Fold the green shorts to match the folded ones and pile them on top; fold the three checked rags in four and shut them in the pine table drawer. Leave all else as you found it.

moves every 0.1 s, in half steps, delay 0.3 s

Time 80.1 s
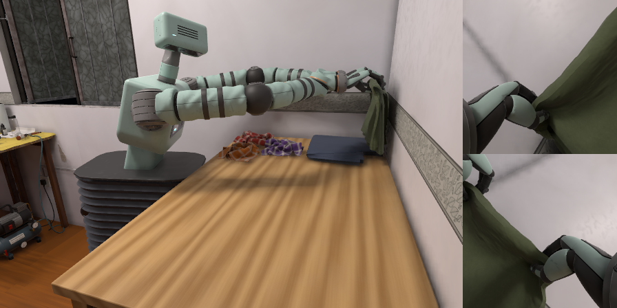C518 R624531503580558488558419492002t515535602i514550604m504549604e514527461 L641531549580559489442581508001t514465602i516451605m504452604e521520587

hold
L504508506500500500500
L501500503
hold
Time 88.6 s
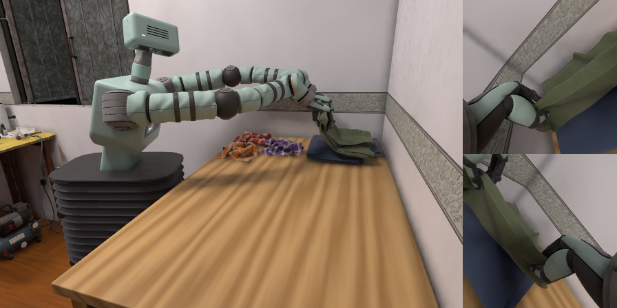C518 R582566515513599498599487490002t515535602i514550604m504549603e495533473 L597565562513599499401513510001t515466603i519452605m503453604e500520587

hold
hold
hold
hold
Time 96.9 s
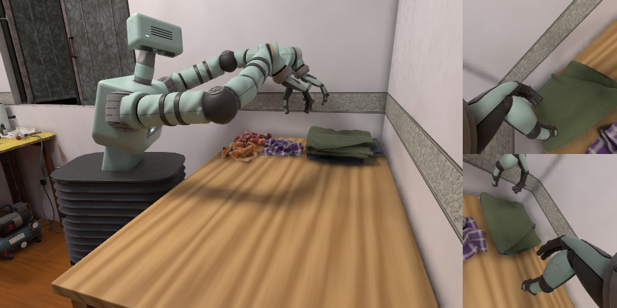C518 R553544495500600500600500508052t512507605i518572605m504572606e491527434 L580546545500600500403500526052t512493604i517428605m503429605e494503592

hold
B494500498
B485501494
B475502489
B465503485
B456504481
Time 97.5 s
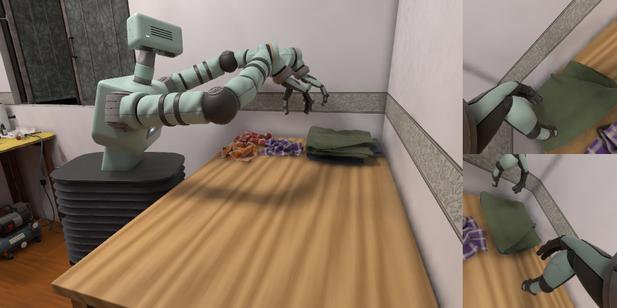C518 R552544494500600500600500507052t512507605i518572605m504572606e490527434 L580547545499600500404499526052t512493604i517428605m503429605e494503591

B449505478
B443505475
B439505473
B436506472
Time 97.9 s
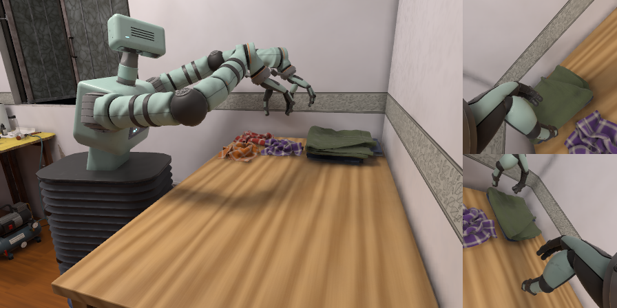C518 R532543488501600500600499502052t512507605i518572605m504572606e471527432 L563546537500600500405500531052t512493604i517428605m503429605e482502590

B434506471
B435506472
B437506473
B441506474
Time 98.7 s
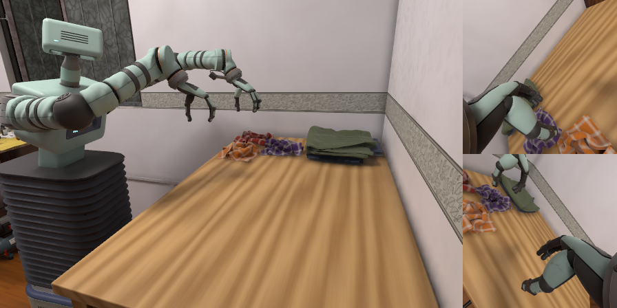C518 R470543476501600499599499486052t512507605i518572605m504572606e401527431 L509546519500600500412500547052t512493604i517428605m503429605e438503583

B481501492
B490501496
R503500499502500501500
hold
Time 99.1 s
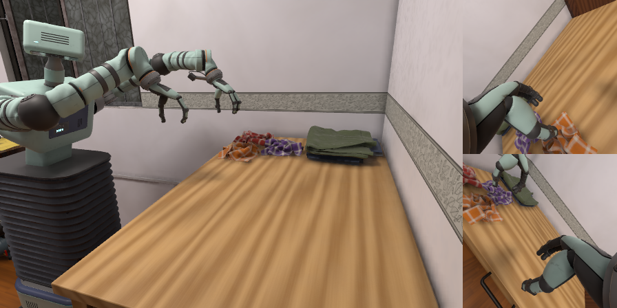C518 R452543474501600499598499481052t512507605i518572605m504572606e379527433 L492545516500600500414500551052t512493604i517428605m503429605e424503583

hold
hold
hold
hold
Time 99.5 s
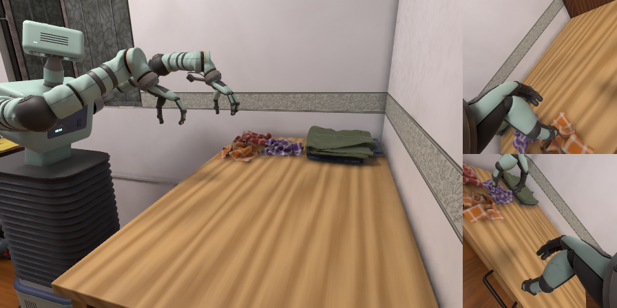C518 R452544474500600500598500480052t512507605i518572605m504572606e376527433 L492547516500600500414500551052t512493604i517428605m503429605e422503583

hold
hold
hold
R486506502499500493500
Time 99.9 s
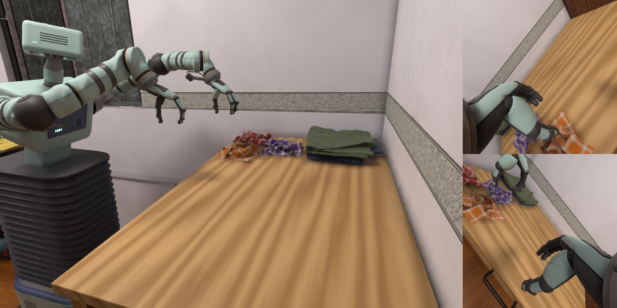C518 R451543474500600500598500480052t512507605i518572605m504572606e375527433 L491546516500600500414500551052t512493604i517428605m503429605e422503584

R474518503496500485500t500501500
R465530503496500478500i500499500m500499500
R461540503495500470500t500502500i500498500m500498500
R458546503494498468500t501506500i500497500
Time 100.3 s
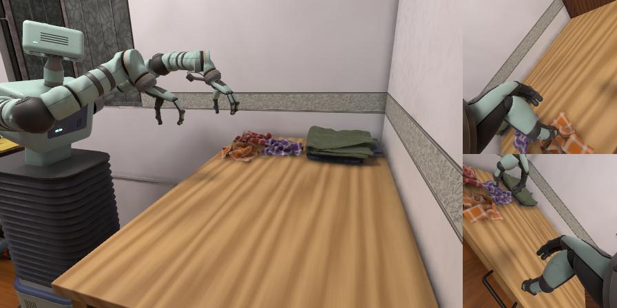C518 R450545474504600499598496480052t512507605i518572605m504572606e375528432 L492546516500600500414500551052t512493604i517428605m503429605e422503584

R461548503493498470500t500502500i500498500m500498500
R465550503493500470500t500505500i500497500m500498500
R469552500496500469500t500499500i500499500
R472554497496498469500
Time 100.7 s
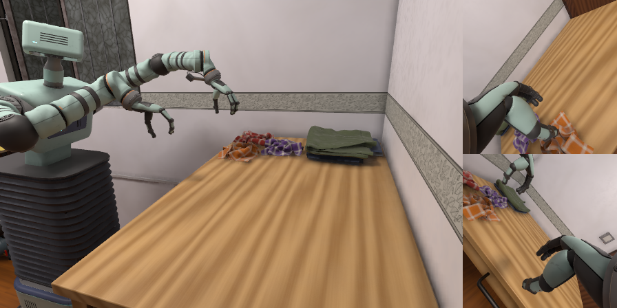C518 R442555475527596495595473482047t513510605i518570605m504570606e367537424 L492546516500600500414500551052t512493604i517428605m503429605e422503584

R478556495494498468500t500499500
R483556494492500467500i500499500m500499500
R487558491492502467500i499500500
R491558491494502468500t500505500i500497500m500498500e462550499
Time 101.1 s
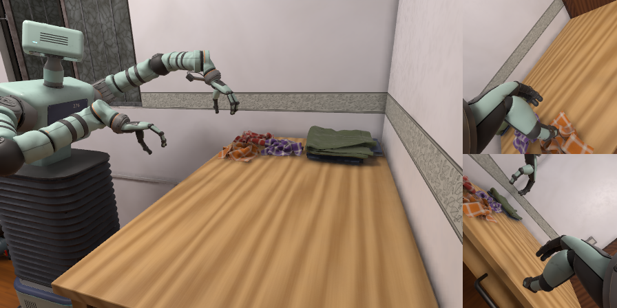C518 R437567474549587491585450484045t513511605i518568605m504569606e358550419 L492546516500600500414500551052t512493604i517428605m503429605e422503584

R494560490494502468500t500501500i500498500e467546503
R495562488492502467500t500506499i500496499m500497499e470548507
R496564487492502467500t500501500i500499500m500499500e473550513
R497566487492502467500t500499500e479550519
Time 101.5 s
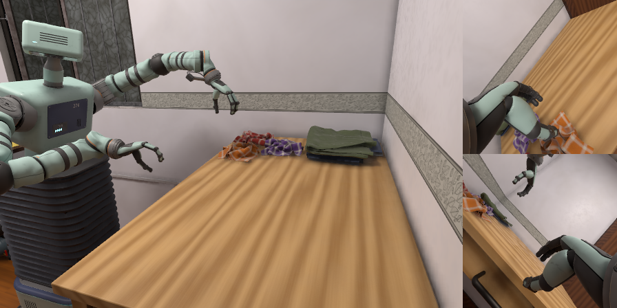C518 R435580472569572487570430486042t513512605i518567606m504568606e349564418 L492546516500600500414500551052t512493604i517428605m503429605e422503583

R500568487492502467500t500498500e486548524
R504562488495502470500m500499500e492544529
R505552489495500475500e496538530
R504540491496500480500e501528525
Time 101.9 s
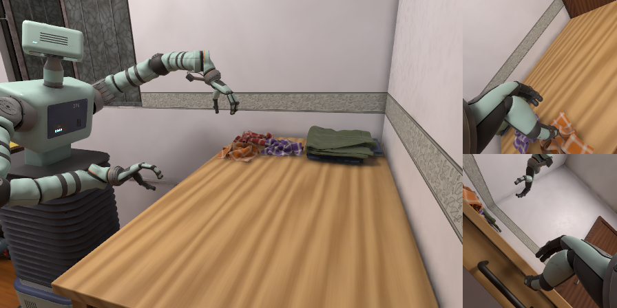C518 R435595469584552482551414490040t513514604i518565605m504566605e342574420 L492546516500600500414500551052t512493604i517428605m503429605e422503583

R503526495497500487500
R500512496496502494500
R498502499499502497500
hold
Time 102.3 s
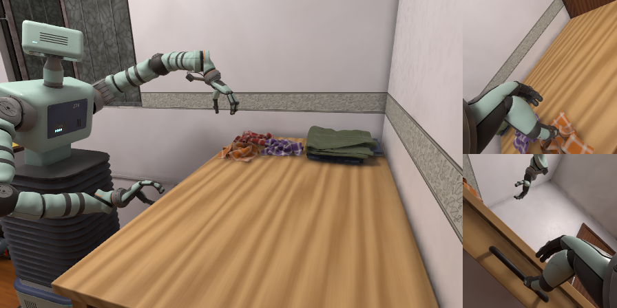C518 R437606466591536481535407492040t513513604i518566605m504566605e341583426 L492546516500600500414500551052t512493604i517428605m503429605e422503583

hold
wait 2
R500494500
hold
hold
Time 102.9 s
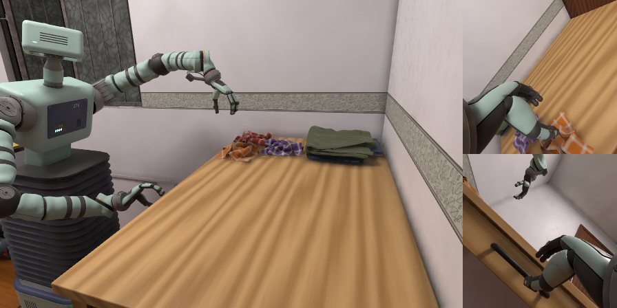C518 R437607466592534480533406493040t513513604i518566605m504565605e341584427 L492546516500600500414500551052t512493604i517428605m503429605e422503583

hold
R504500500
R513502497t500501500i500499500
R520504496m500499500
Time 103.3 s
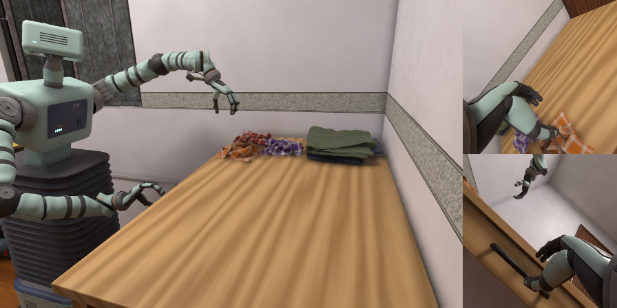C518 R437607466592534480533406493040t513513604i518566605m504565605e341584427 L492546516500600500414500551052t512493604i517428605m503429605e422503583

R524506496
R527508496t500505500i500497500m500498500
R527508496t500502500i500499500
R522506496t500505499i500496499m500498499
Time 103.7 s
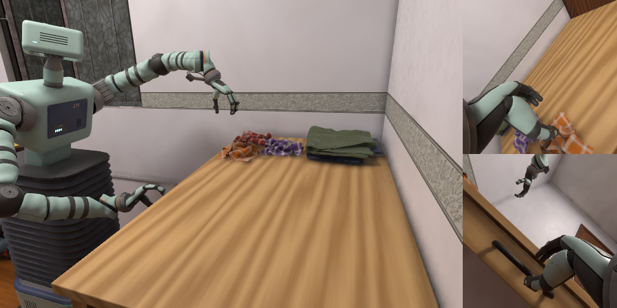C518 R440608465592534480533406493039t513513604i518565605m504565605e343584428 L492546516500600500414500551052t512493604i517428605m503429605e422503583

R518504496t500499500i500500499m500499500
R515502496i500501500
R510500498i500502501
hold
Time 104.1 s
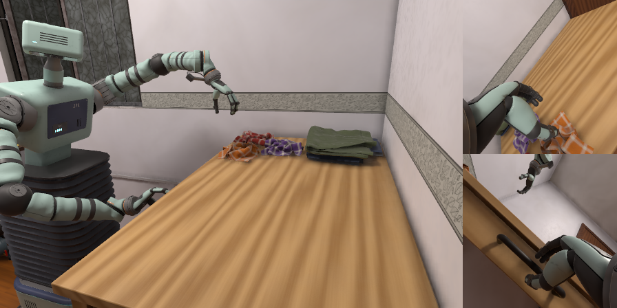C518 R446610464592534479533406493033t513517604i518562605m504563605e346585431 L492546516500600500414500551052t512493604i517428605m503429605e422503583

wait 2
Rt500504501i500495500m500496500
Rt501508499i500494499m500497499
Rt500502500i500497500m500498500
Rt500506499i500495499m500498500
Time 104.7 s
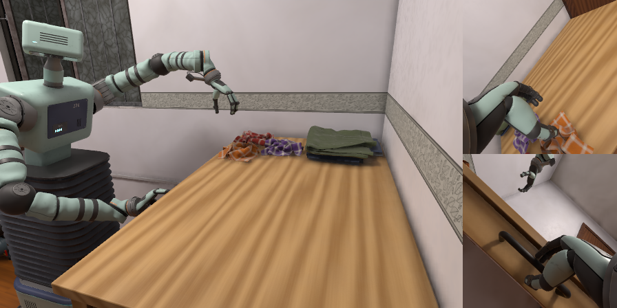C518 R448611463592534480533406493035t513515604i518564606m504563605e348585433 L492546516500600500414500551052t512493604i517428605m503429605e422503583

Rt501512497i500491498m500495499
Rt500503500i500496500m500496500
Rt500498500i500501500m500499500
Rt500507498i500495498m500496499
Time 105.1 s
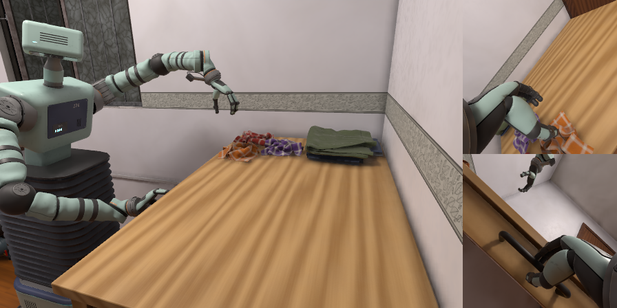C518 R448611463592534480533406493027t513520604i518559605m504560605e348585433 L492546516500600500414500551052t512493604i517428605m503429605e422503583

Rt499498501i500500501m500499500
Rt500504500i500497500m500498500
Rt501513496i500491498m500495499
Rt500501500i500499500m500499500
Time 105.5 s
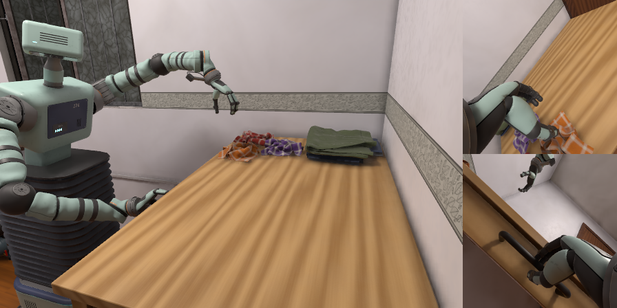C518 R448611463592534480533406493018t513525603i518554604m504556605e348585433 L492546516500600500414500551052t512493604i517428605m503429605e422503583

Rt501507498i500495498m500497499
R499494502t501514494i499493497m500496498
Rt503524489i499485493m500492497
Rt503522489
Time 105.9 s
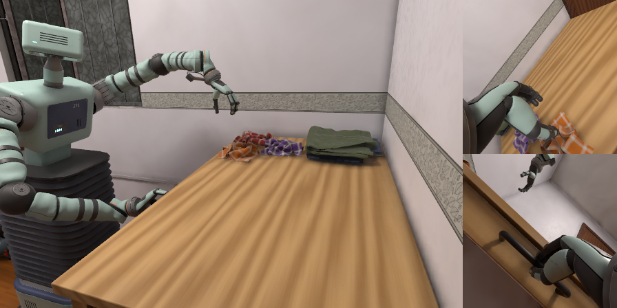C518 R448611463592534480533406493005t513532602i518547603m504552604e348585433 L492546516500600500414500551052t512493604i517428605m503429605e422503583

Rt503521489i500490495m500495498
Rt503520490i500490496m500497500
Rt503521490i499489496m500497500
Rt503522489i497489495
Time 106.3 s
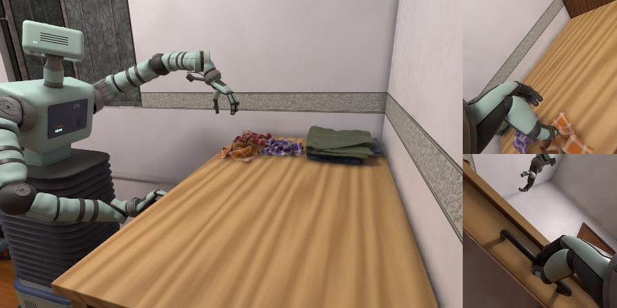C518 R449612463592534480533406493000t513535601i517542601m504546602e348585433 L492546515500600500414500551052t512493604i517428605m503429605e422503584

Rt503524488i496489495m500497499
Ri496488494m500497499
hold
Rt505525487i501486493
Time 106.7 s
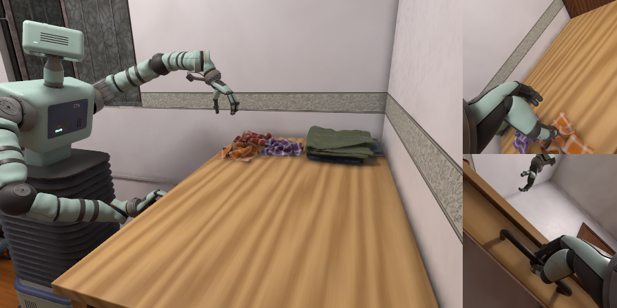C518 R449612463592534479533406492000t514535602i521541602m504543601e348585433 L492546515500600500414500551052t512493604i517428605m503429605e422503584

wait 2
R492492503m500498500
R484492505t505526486
R476492508m500498499e497496492
R470490512i500485492m500497499e494496490
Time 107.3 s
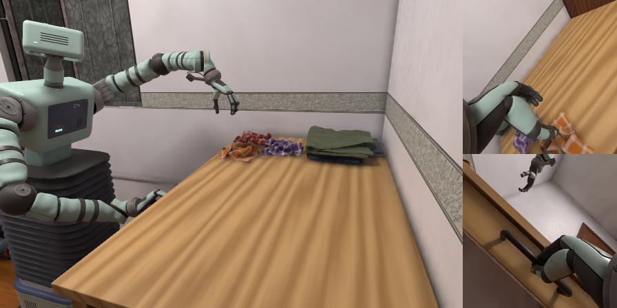C518 R449612463592534479533406493000t512535602i516541603m504541601e348585433 L492546516500600500414500551052t512493604i517428605m503429605e422503584

R467490512i500484492e487502494
R467490512t505526486
R469490513
R471492512
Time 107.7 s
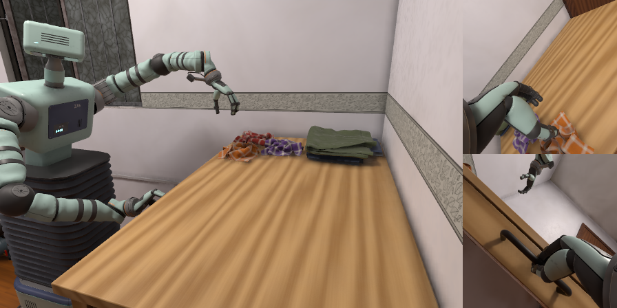C518 R445612464592534479533406493000t513535602i517542603m503540602e347585432 L492546515500600500414500551052t512493604i517428605m503429605e422503584

R477492511
R482492509
R486492506
hold
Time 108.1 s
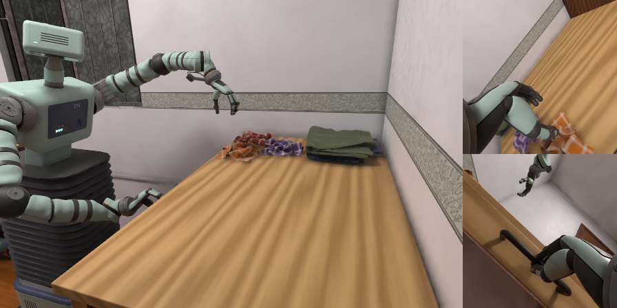C518 R441612466592534479533406492000t513535603i518542604m503539602e344586431 L492546515500600500414500551052t512493604i517428605m503429605e422503584

hold
R480492508
R471492512
R461492516
R453492519
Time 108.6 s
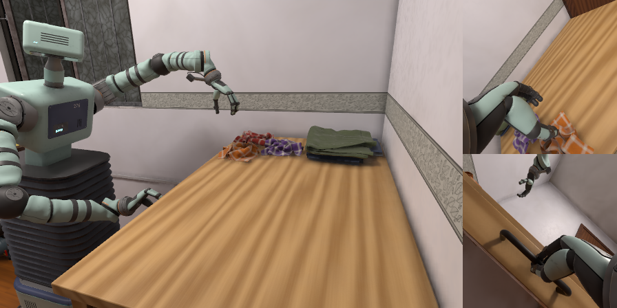C518 R440612466592534479533406492000t513535603i518542604m503539602e343586431 L492546515500600500414500551052t512493604i517428605m503429605e422503584

R450492520t506527486i499484491
R452492520e481502493
R452492520
R450492520
